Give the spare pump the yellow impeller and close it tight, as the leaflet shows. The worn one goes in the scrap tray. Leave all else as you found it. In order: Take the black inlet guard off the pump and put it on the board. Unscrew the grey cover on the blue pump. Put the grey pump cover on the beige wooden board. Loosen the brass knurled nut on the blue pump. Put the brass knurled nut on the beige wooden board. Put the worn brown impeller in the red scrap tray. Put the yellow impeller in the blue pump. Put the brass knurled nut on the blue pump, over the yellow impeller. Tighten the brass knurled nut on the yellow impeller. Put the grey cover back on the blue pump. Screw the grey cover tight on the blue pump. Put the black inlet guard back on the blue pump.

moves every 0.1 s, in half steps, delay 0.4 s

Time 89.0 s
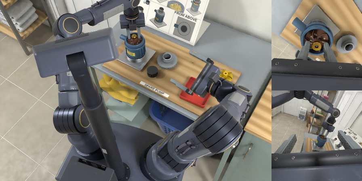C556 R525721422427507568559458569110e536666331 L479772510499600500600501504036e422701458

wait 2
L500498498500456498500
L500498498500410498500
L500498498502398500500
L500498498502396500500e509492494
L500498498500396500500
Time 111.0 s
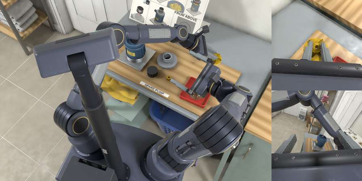C556 R525721422427507568559458569110e536666331 L569774477576565501500501400021e461701448

L404476531500484500500
L404478531500484500500
L405478533500484500500
L405478533500484500500
L404480531500484500500
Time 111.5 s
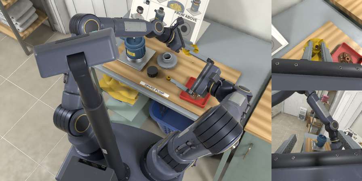C556 R525721422427507568559458569110e536666331 L544768487574566512516500401021e440690448

L404486531500484500500
L405490533500484500500
L403494533500482500500
L402500531500482502500
L408502530500484502500
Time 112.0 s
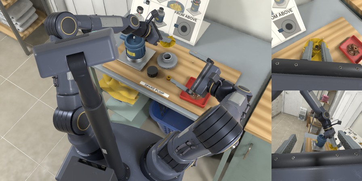C556 R525721422427507568559458569110e536666331 L517762497572566524531500405021e422683443

L416504529500486500500
L433504521500488500500
L452502513500492500500e473504495
L475500507
L492500502500498500500
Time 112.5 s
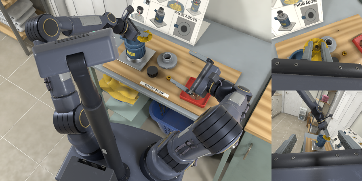C556 R525721422427507568559458569110e536666331 L491762507567566535546501411021e408680437

L500498498
hold
hold
hold
hold
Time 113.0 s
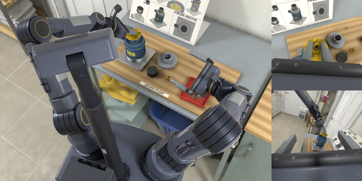C556 R525721422427507568559458569110e536666331 L480762511564566539552500415021e402681436

L502500498
hold
L500498498
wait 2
L500504500
L502510500
L502510500
L500508498
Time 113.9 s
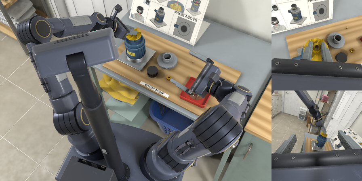C556 R525721422427507568559458569110e536666331 L481762511564566539552500415021e402681436

L498508498
L500508498
L500508498
L500508498
hold
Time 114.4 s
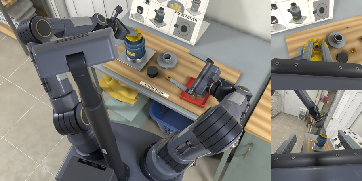C556 R525721422427507568559458569110e536666331 L481765511564566539552500415021e402682438

hold
hold
L500508498
L500516498
L500520498
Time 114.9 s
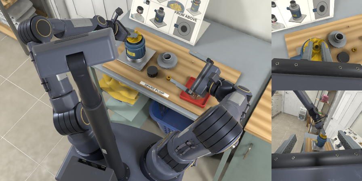C556 R525721422427507568559458569110e536666331 L481767511564566539552500415021e401683439

L497520496
L497520496
L500520498
L500514498
L500504498500500500521
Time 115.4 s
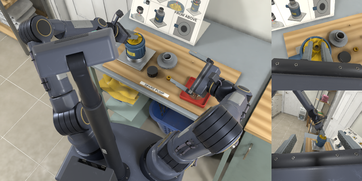C556 R525721422427507568559458569110e536666331 L481771511564566539552500415021e401685441

hold
hold
hold
hold
hold
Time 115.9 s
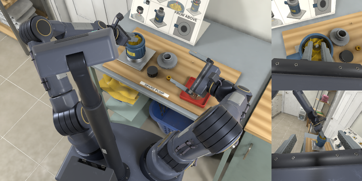C556 R525721422427507568559458569110e536666331 L481775511564566539552500415021e400688443

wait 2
L503468495498506500500
L510442488498512502500
L534452465494516513500
L560480441488518523500
L574494431487520527500
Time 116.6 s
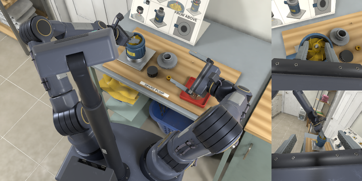C556 R525721422427507568559458569110e536666331 L481774511564566539552500414042e400688443

L576502428487520529500
L574504429488518531500e583486486
L574502429490520531500
L568508432492520530500
L567514434492520530500
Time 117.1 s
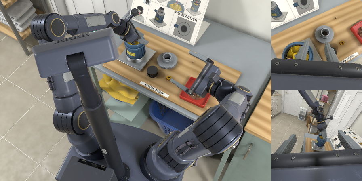C556 R525721422427507568560458569110e536666331 L494766498557579522537500407042e415678436

L556526444494520530500
L544540453496520529500
L532556463495522527500
L521572471497524527500
L507584484499522527500
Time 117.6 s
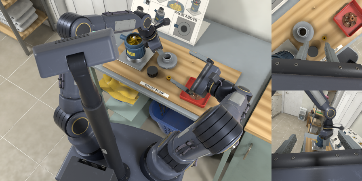C556 R525721422427507568560458569110e536666331 L513769479534594506518500402042e438676432

L498590490499520525500
L493574497500516518500
L493554497500512512500
L496528499501506506500
L498508498
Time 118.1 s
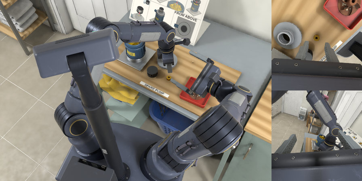C556 R525721422427507568560458569110e536666331 L520789471508600500497500400042e459686434

hold
L498498498
hold
hold
hold
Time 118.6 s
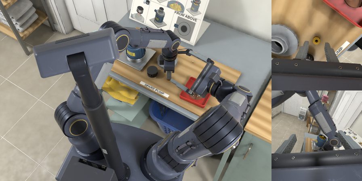C556 R525721422427507568560458569110e536666331 L519799471499600500490499400042e467693436

hold
L496498499
hold
L498498500
hold
L498510498
L498532498502500500500
L498542500
L498532500
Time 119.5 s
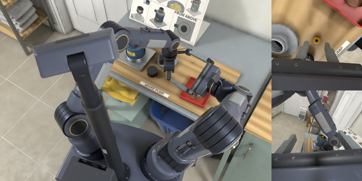C556 R525721422427507568560458569110e536666331 L519799472500600500490500400042e467693436

L498520500
hold
hold
L498498498500500498460
L498498498500500498460
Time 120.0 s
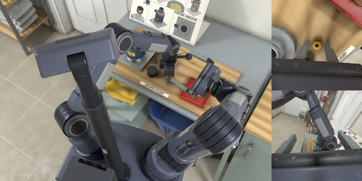C556 R525721422427507568560458569110e536666331 L519807472500600500490500400042e470697437

L498498498500500500460e495502507
hold
L500500500500500500461
hold
L498500498
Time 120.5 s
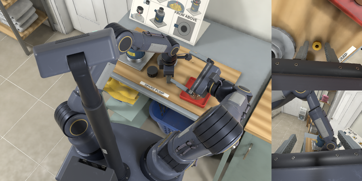C556 R525721422427507568560458569110e536666331 L519807472500600500490500400042e470697438

hold
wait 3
L498470498500494500500
L498440498500484500500
L500416498502478500500
L498406500500474500500
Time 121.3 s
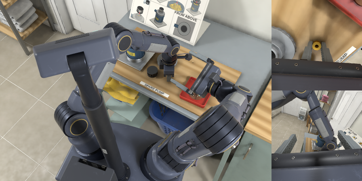C556 R525721422427507568560458569110e536666331 L519807472500600500491500400022e469698438

L494398503500470500500
L487402509500470500500
L474408521500468500500
L460420534500466500500
L442440550500468500500
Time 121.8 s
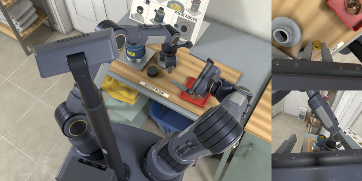C556 R525721422427507568559458569110e536666331 L519788472500600500509500400022e465689433

L430464558498472502500
L427484565498474500500
L426496567500476500500e467508531
L424500568502478500500
L425502566502480500500
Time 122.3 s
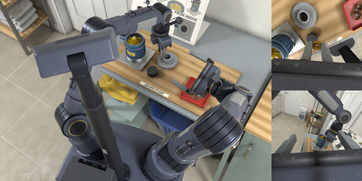C556 R525721422427507568560458569110e536666331 L509767481500600500538500408022e457681429

L430502560500482500500
L433502556500482500500
L450502544502486500500
L463500532502490502500
L480500514500494502500
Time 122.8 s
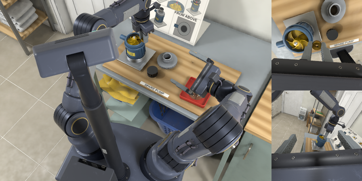C556 R525721422427507568560458569110e536666331 L489766501500600500558500418022e449683437

hold
L500498498
hold
hold
hold
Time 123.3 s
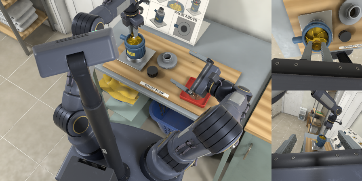C556 R525721422427507568560458569110e536666331 L479767510500600500566501425022e446687442

L498506498500500498500
L498512498
L498512498
L500510498
L500508498
L500506498
L500506498
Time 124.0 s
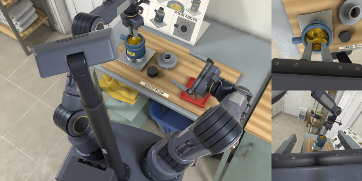C556 R525721422427507568559458569110e536666331 L479769510500600500566500425022e446687443

L500508498
L498506498
L500504500
hold
hold
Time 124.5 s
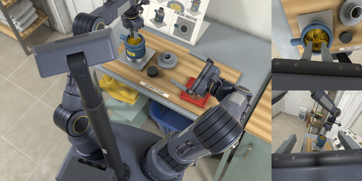C556 R525721422427507568559458569110e536666331 L479771510500600500566500425022e446688443

L500504498500546498500
L500504498500592498500
L500504498500606498500
L500504498500606498500
L500504498500610498500
L500504498500606498500
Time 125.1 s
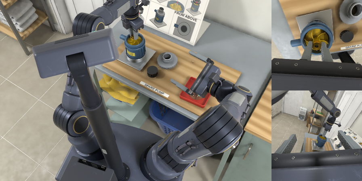C556 R525721422427507568559458569110e536666331 L479772510500600500555500416022e446688444

L500504498500608500500
L500504498500608500500e472510516
L500504498500606498500
L500504498500606498500
L498504498500610498500
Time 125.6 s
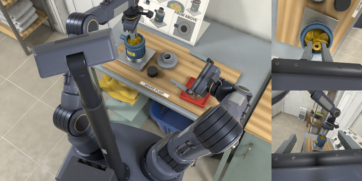C556 R525721422427507568559458569110e536666331 L479772510500600500458500409022e440689447

L498504498500610498500
L498504498502610500500
L498504498502608500500
L498504498500608500500
L498504498500608500500
